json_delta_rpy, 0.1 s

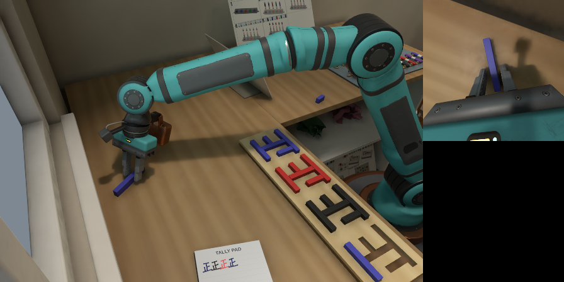R 643 706 24, -7 33 -94, 98 20 0, 30. Base. Camera 92 987 644, 51 -56 -66, -74 -67 -1

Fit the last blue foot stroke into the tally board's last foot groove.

{"arm": {"position": {"x": -0.7, "y": -0.6, "z": 0.0}, "grip": 0.00}}
